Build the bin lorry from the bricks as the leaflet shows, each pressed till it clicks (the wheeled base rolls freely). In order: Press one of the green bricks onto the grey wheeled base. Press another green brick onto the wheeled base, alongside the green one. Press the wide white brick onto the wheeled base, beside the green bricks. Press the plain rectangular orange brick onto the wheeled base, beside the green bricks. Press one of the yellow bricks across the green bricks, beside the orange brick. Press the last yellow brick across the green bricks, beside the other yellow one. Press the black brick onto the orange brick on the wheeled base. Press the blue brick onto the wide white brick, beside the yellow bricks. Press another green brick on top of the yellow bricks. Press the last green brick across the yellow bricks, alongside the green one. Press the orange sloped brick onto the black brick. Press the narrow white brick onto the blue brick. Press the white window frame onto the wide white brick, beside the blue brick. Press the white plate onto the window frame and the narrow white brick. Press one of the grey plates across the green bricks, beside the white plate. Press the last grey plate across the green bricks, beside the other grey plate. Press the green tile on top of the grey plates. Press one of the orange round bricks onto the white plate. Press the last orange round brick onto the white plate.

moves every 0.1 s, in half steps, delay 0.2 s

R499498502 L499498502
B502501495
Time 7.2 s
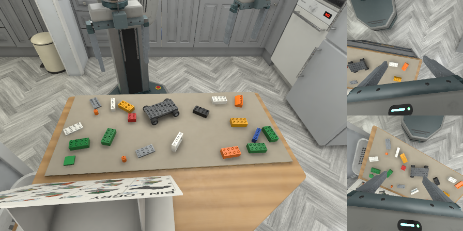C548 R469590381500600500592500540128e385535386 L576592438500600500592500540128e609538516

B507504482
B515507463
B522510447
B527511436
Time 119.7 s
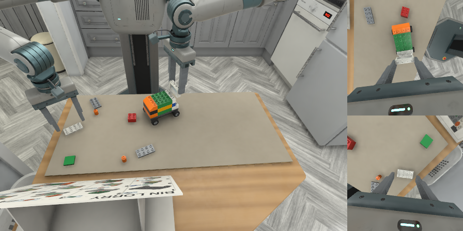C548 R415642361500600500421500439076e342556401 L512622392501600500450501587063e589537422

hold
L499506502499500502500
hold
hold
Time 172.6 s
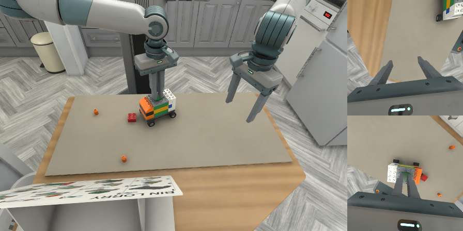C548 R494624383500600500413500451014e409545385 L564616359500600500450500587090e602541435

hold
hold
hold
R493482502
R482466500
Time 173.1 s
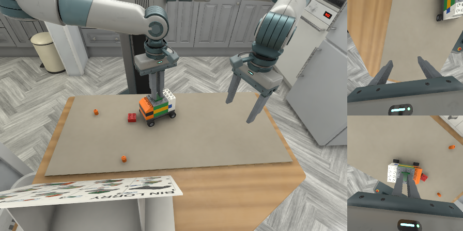C548 R494624383500600500413500451014e409544385 L564616359500600500450500587090e602541435

R449456499500502500500
R413458499500506500516
R375470498500508500500
R349484498500510500500
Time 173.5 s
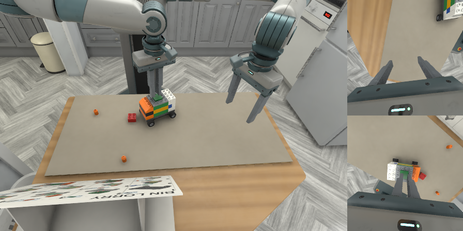C548 R491621383500600500413500451014e407542385 L564616359500600500450500587090e602541435

R336500498500510500500e345498518
R334516498500510500500e343508527
R335534499502510501500e348518533
R342550500502510501500
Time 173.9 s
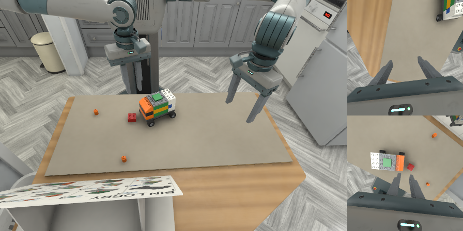C548 R469617382501600499411500455030e385540387 L564616359500600500450500587090e602541435

R358566500502510501500
R379578499
R412584500
R442582501502504501500
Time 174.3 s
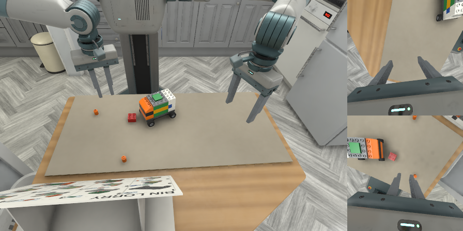C548 R444624381501600500408501460030e360544393 L564616359500600500450500587090e602541435

R467566502
R483548502
R492528501
R496514502
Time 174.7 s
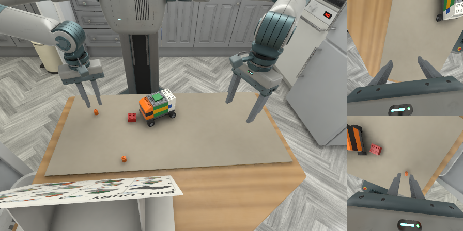C548 R432638381500600501407500462030e350552396 L564616359500600500450500586090e602541435

hold
hold
hold
hold
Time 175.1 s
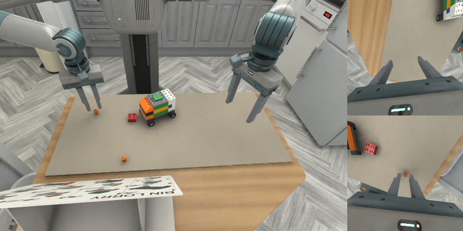C548 R431641381500600501407500463030e349555397 L564616359500600500450500587090e602541435

hold
hold
R502498501
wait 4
R499508502
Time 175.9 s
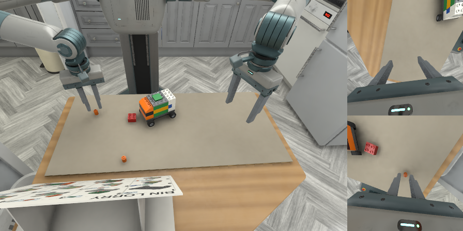C548 R431641381500600501407500463030e350555396 L564616359500600500450500587090e602541435

R499518502
R499532502e503514497
R499536502
R499528502
R499516502497500500470
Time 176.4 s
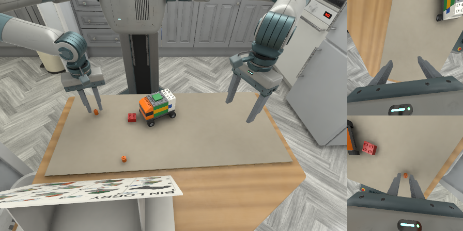C548 R431645381500600501407500463030e350556396 L564616359500600500450500587090e602541435

hold
hold
hold
R499496502
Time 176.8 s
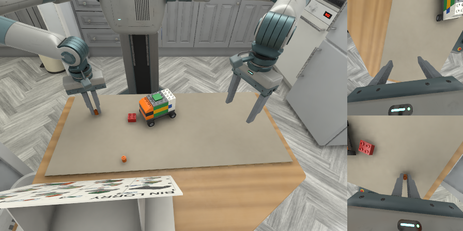C548 R431648381500600500407500463014e350558396 L564616359500600500450500587090e602542435

R502476501
R509448502
R529412506
R555388512
R590382520e580428472
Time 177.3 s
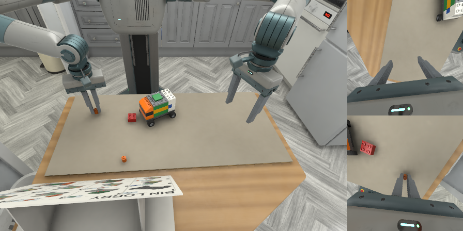C548 R431645381500600499407500463014e350556396 L564616359500600500450500587090e602542435

R620390524e609428465
R643410527e635440461
R656428530e651454464
R664448531e660468469
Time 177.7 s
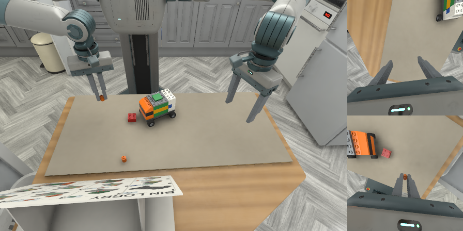C548 R444627383500600499407500463014e360545392 L564616359500600500450500587090e602541435

R668464532e667480477
R665482532e665492485
R656496530e656504493
R633510527e632512500
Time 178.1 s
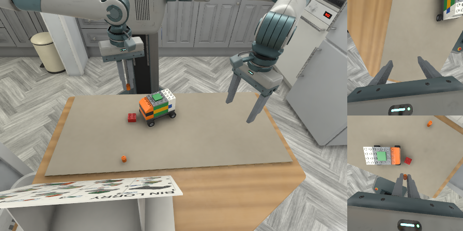C548 R470617388499600500407499463014e386538387 L564616359500600500450500587090e602541435

R609520522500500497500e607520502
R574526514
R545526508
R522518505
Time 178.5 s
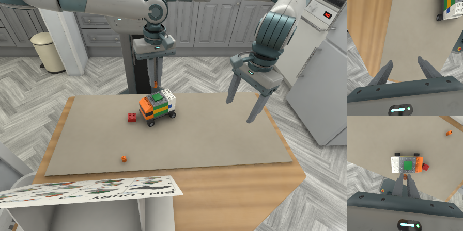C548 R493618392499600500407499463014e410539386 L564616359500600500450500587090e602541435

R507510504
hold
R499500502
hold
